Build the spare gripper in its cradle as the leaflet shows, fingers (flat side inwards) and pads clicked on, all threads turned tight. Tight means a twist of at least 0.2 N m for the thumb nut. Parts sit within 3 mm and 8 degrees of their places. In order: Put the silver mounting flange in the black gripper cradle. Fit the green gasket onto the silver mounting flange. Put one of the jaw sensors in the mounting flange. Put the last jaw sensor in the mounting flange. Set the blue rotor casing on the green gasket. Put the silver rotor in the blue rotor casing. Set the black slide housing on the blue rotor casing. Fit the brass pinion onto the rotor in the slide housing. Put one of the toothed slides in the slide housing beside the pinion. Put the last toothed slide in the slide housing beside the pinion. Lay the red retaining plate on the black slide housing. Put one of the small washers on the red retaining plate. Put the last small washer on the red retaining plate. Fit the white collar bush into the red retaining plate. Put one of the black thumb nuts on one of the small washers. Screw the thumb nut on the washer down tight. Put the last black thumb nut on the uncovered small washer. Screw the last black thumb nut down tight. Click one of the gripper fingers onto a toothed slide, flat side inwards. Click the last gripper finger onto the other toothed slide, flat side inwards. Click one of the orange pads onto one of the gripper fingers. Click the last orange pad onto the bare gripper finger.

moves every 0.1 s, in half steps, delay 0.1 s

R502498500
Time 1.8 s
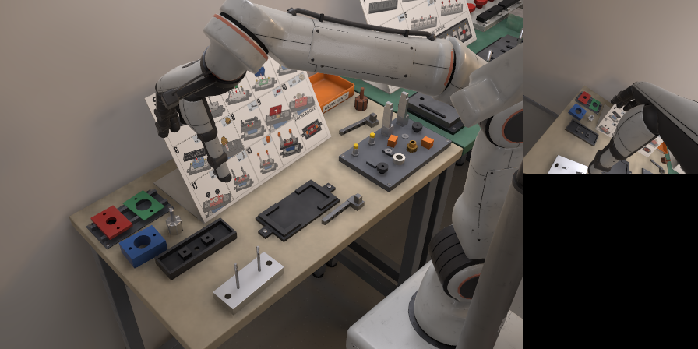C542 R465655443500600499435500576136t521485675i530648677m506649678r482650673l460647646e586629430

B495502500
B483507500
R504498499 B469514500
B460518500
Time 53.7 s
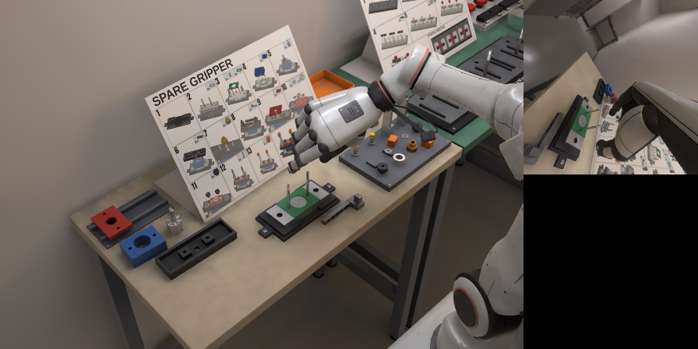C542 R516702488456585530421480441042t522522677i522610678m509562605r486557594l470555584e597629397

R552502565484526487500t500510500i500487500
R554502568482526486500t500510500i500487500
R554502568483526484500t500511500i500492500
R552502567485526485500t499511500i500493500
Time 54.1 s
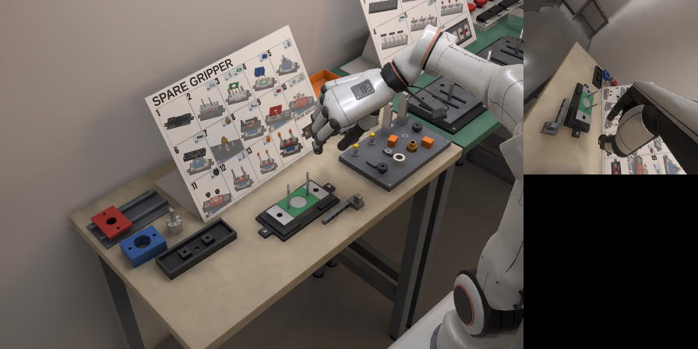C542 R529703503471593523410481461020t522535677i522592679m509562605r486557594l470555584e594629405

R554502568485526485500t500501499i500496499
R555502570485526485500t500504498i501491498m500500497r500500497l500501497
R553502570484526487500t500503500i500499500m500500501r499500500l500500501
R554502568484526487500t500503500i500498500m500499500l500500501
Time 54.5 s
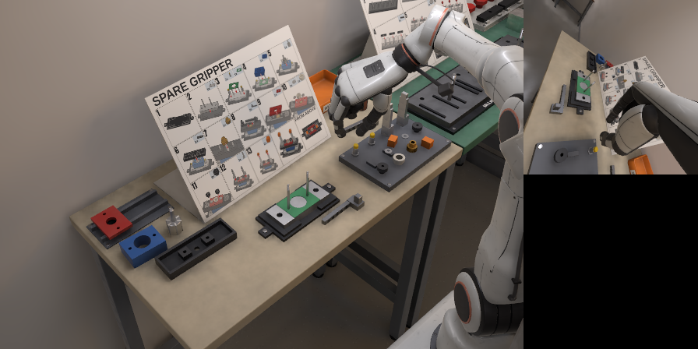C542 R542704517485598514403487482009t522542676i523584677m509562604r486557592l470556583e593629417

R552504565485524485500t500504499i500497499m500500497r500500498l501500498
R549508561487522485500t500502500i500501500m500500501r500500501l501500500
R539522551490518488500i500500499m500500501r501500500
R528536536493514493500t500503500i500498500m500500498r500500498l500501499
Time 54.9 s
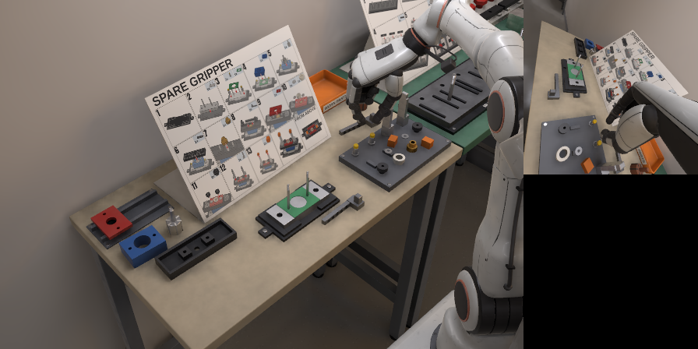C542 R553706531496600503400496500005t522546676i523584677m509562604r486557593l470555583e593631431

R517542520497508495500t500499500i500502500m500500501r500500501l500500501
R507540507t500502499i500499500m500500499r499500500l500500499
R500528500502502498500t499499501i499504501m500500503r500500502l500499502
R500516498r500500501
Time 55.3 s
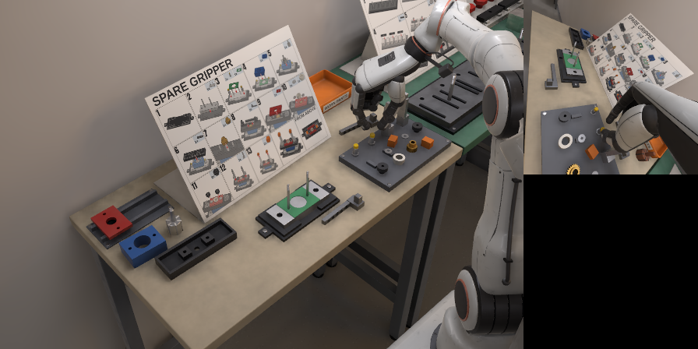C542 R556714535498600500400498505004t522547676i523584677m509562605r486557593l470555584e593633437

R500506498
hold
hold
hold
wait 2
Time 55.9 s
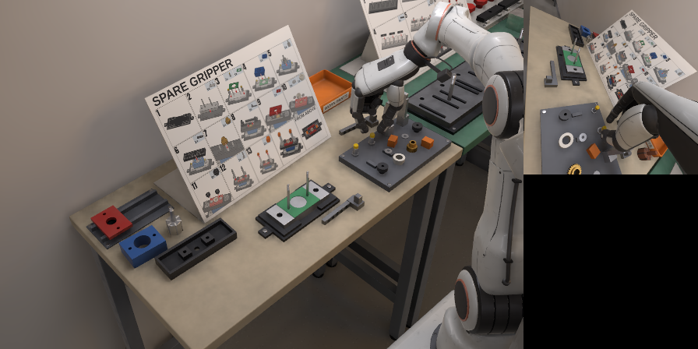C542 R556716535499600501400499506006t521546677i522586678m509562606r486557594l469555585e593633437

R499498496
hold
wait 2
R502502500
R502506500
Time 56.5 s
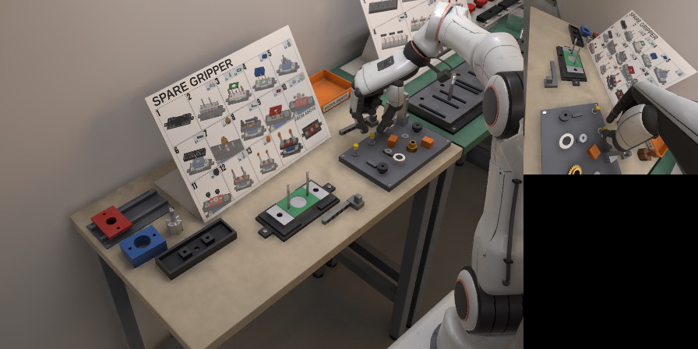C542 R556716534499600501400499506006t521546677i522586678m509562606r486557594l469555585e593633436

R502508500
R500508498
R500508498498498498500
R500508498
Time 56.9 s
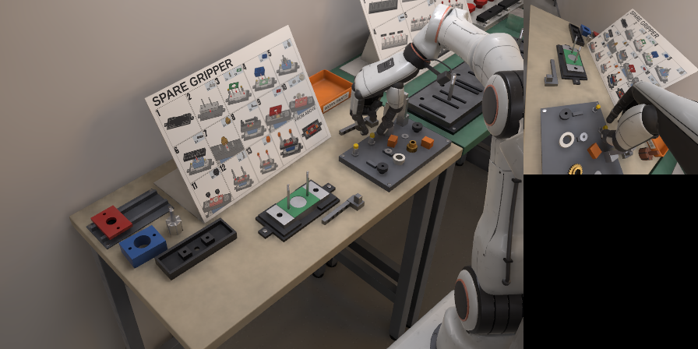C542 R556718535499600501400499506006t521546677i522586678m509562606r486557594l469555585e593633437

R500510500500500500500
R500510498
R502508498
R500508498
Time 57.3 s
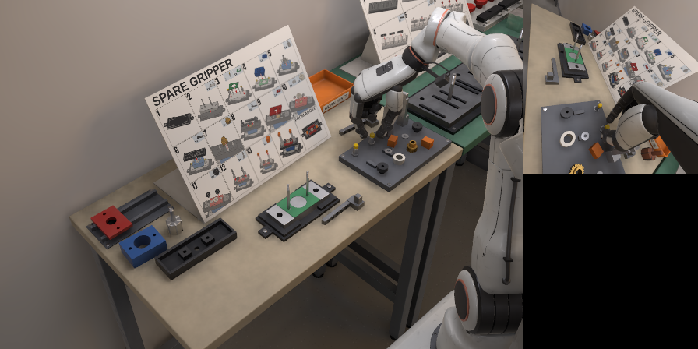C542 R556720535499600500400499505006t521547677i522586678m509562606r486557594l469555585e593634438

R500508498
R500506498
hold
hold
